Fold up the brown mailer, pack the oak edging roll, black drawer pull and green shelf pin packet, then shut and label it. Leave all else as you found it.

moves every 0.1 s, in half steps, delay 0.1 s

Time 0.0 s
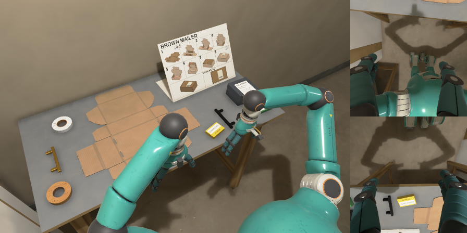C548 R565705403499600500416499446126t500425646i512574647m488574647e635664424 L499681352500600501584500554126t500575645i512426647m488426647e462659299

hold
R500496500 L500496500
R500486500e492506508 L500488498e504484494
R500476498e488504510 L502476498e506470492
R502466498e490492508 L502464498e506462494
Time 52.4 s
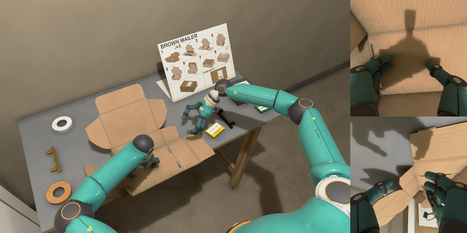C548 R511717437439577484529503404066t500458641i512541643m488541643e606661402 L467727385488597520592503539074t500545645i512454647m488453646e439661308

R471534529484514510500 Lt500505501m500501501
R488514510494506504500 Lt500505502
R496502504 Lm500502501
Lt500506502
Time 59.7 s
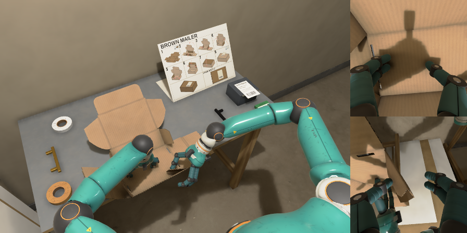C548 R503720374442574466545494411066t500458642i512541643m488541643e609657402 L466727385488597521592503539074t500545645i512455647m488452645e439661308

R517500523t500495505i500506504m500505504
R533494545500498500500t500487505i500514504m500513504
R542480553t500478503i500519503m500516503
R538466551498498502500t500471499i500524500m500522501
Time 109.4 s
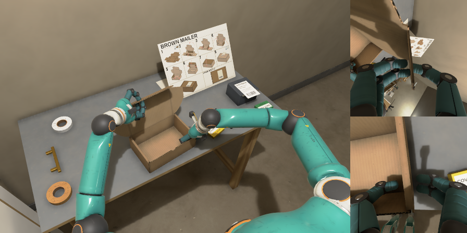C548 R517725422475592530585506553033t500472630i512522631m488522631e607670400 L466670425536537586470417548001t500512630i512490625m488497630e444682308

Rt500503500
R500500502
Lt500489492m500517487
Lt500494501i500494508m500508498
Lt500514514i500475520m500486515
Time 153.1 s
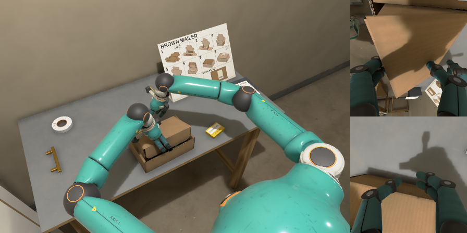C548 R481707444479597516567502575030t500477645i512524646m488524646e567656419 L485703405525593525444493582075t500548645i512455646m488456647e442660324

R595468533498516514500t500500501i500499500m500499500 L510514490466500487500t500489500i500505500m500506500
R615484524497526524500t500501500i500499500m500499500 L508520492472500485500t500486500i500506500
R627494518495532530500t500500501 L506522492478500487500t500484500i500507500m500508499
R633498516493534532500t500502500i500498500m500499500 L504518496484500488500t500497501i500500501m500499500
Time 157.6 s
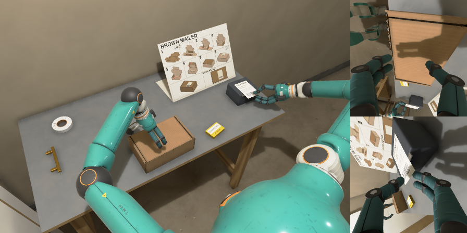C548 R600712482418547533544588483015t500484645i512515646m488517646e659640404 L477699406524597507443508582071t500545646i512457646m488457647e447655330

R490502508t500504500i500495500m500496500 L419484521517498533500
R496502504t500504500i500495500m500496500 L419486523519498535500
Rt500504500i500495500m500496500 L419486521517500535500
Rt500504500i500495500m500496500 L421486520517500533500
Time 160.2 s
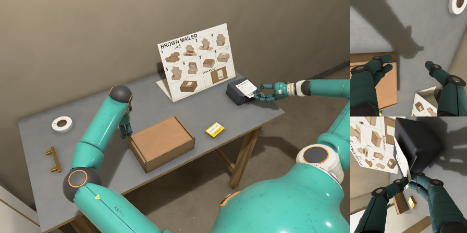C548 R599709482418547533544588483000t500493645i512505646m488506646e659639403 L445693414481594529447465578070t500544645i512457646m488457647e443648325

R483454469498496500500
R453460467496492502500
R423468464494490504500
R401474461492486504500
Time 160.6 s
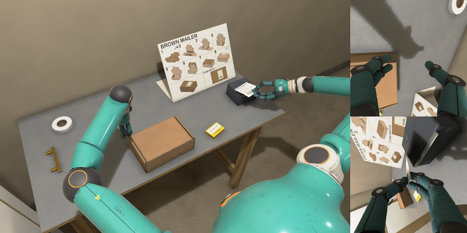C548 R590699474416547528543588482000t500493645i512505646m488506645e663634397 L445693414481594529447465578070t500544645i512457646m488457647e443648325

R387478459492484504500
R383484460492486504500
R385488456492488502500
R385492454492490502500
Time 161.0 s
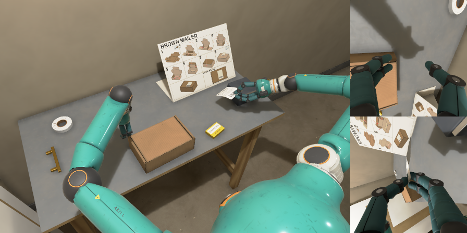C548 R565695464413546516543588481000t500493645i512505646m488506645e659636402 L445693414481594529447465578070t500544645i512457646m488457647e443648325

R384496452494492504500e461510537
R386498451494492504500e457508539
R386494443492494502500
R394498433492500502500
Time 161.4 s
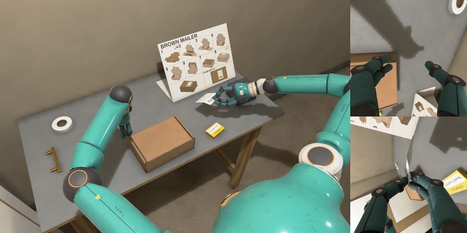C548 R539695452411545508543588479000t500493645i512505646m488506645e650638410 L445693414481594528447466578070t500544645i512457646m488457647e443648325

R402494423492504504500
R407494415492506504500
R409494413492508502500
R411498411492510502500
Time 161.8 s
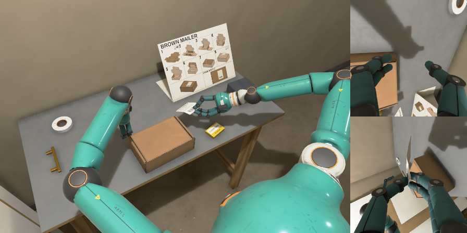C548 R518693434410543509539588472000t500493645i512505646m488506645e637635417 L445693414481594529447465578070t500544645i512457646m488457647e443648325

R415502409492514502500e415488533
R421506404492516502500e403502531
R435508414494516502500e403504525
R448508432496512504500e410508517
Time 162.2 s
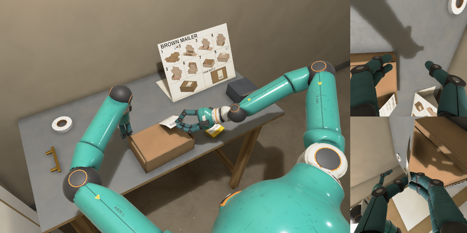C548 R501695414411543517534586463000t500493645i512505646m488506645e616634424 L445694414481594528447466578070t500544645i512457646m488457647e443648325

R467502457498508504500
R487502482
R498500496
Rt500512494i500493497
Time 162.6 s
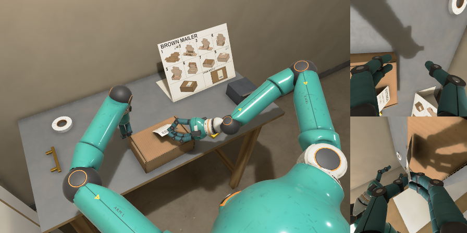C548 R497695408411541520532587461000t500493645i512505646m488506645e608635425 L445693414481594529447465578070t500544645i512457646m488457647e443648325

hold
hold
R500500502
R498500502
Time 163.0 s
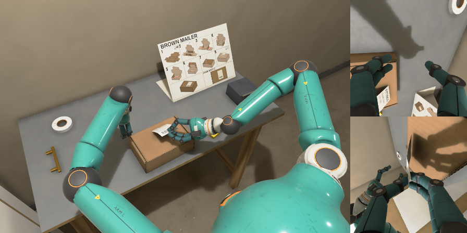C548 R497695408411541520532587461000t500493645i512505646m488506645e609635425 L445693414481594529447465578070t500544645i512457646m488457647e443648325

hold
hold
hold
R500504506498502500500 L522502511
R498510510498502502500 L547504525
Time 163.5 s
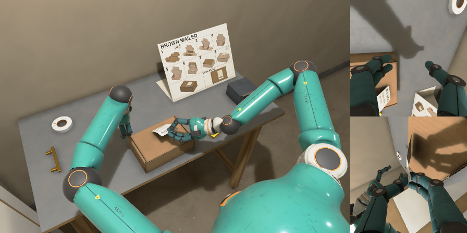C548 R496695408411541520532586461000t500493645i512505646m488506645e608635425 L445693414481594529447465578070t500544645i512457646m488457647e444648326

R498516508498502504500 L565506536500502502500
R500518504 L573506542
R500518502 L579508542500502500500
R500516500 L577510542
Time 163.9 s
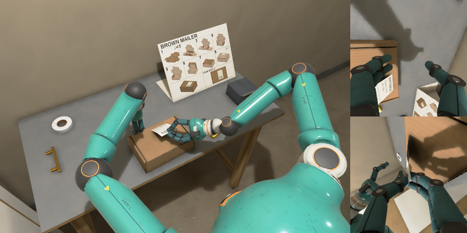C548 R496698410411540520529586459000t500493645i512505646m488506645e608639426 L460695423480594529448465578070t500544645i512457646m488457647e453648336

R500512500 L573514542502502500500
R500508502 L569520540
R500504500 L553524532
L535526523
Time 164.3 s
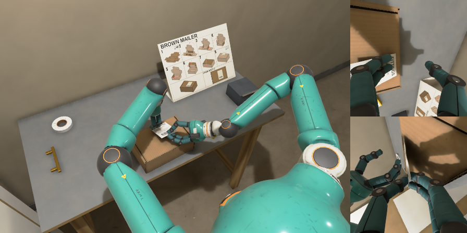C548 R496701410411540520529587459000t500493645i512505646m488506645e608641426 L476698432481594529449465579070t500544645i512457646m488457647e464650345

L516526512
L504528502
L500522500
R500500500 L500518500
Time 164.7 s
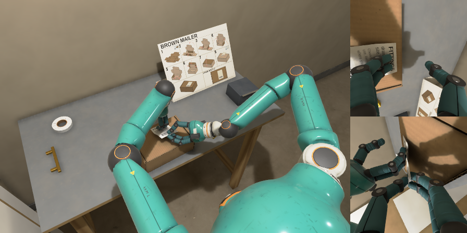C548 R496701410411540520529586459000t500493645i512506646m488506645e608641426 L479704434481594529449465579070t500544645i512457646m488458646e466653346

hold
L498514500
Li500498501m500498501
Lm500497501
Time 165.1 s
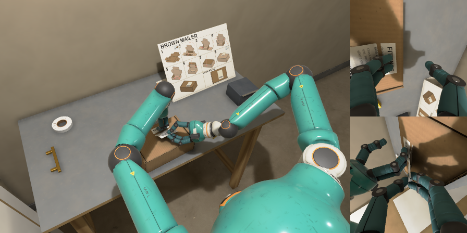C548 R496701410411540521529586459000t500493645i512506647m488506645e608641426 L479704434482594529449466579069t500544645i512458646m488459646e466653346

R500500500500500500500
Li500497501m500496501
hold
hold
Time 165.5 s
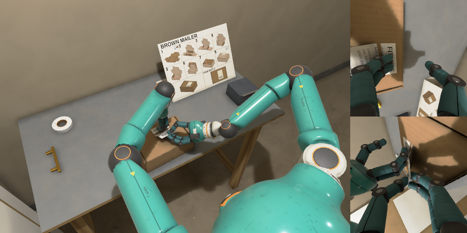C548 R496701410411540521529586459000t500493645i512506647m488506645e608641426 L479704434482594529449466579068t500544645i512458646m488459646e466653346

R500500502 Li500496501m500495501
hold
hold
Li500496501m500494501
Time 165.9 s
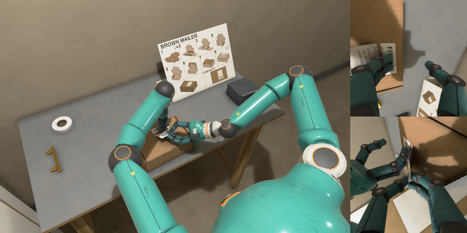C548 R496701410411540521529586459000t500493645i512506646m488506645e608641426 L479704434482594529449466579069t500544645i512458646m488458647e466653346

Rm500493497 Li500495501
R500500500t500505498i500496499m500497499
R500496498t500499500i500501500m500501500 Lm500494501
Rt500498500i500502500m500502500 L498516500i500495501m500493501
Rt500497500i500502500m500503500
Rt500496500i500503500m500504500 Li500495501
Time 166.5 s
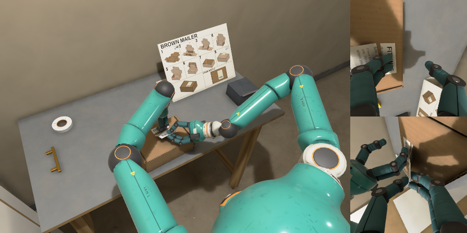C548 R496701410411540521529586459000t500492645i512509647m488507645e608641426 L479704434482594529449466579069t500544645i512458647m488458647e466653346

Rt500491500i500509499m500510500
Rt500491501i500511499m500513501
Ri500510499m500513501 Lm500493500
Rt500496500i500505500m500511501 Li500494501m500492500
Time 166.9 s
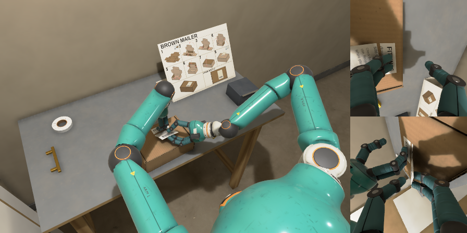C548 R496701410411540521529586459018t500483645i512518646m488517646e608641426 L479704434482594529449466579069t500544645i512458647m488458647e466653346

Ri500500501m500508501
hold
R498500500i500497500
Rm500501500 L498518500m500492500
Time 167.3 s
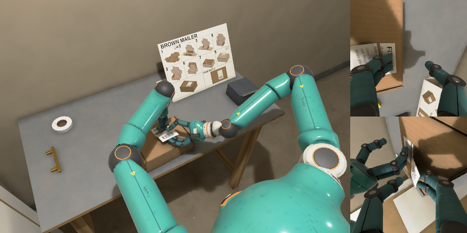C548 R496701410411540521529586459026t500480645i512521647m488525646e608641426 L479704434482594529449466579069t500544645i512458647m488458647e466653346

Ri500498499m500496500
R498500502m500494500
R500498502m500494500 Li500494500m500491500
R506496500
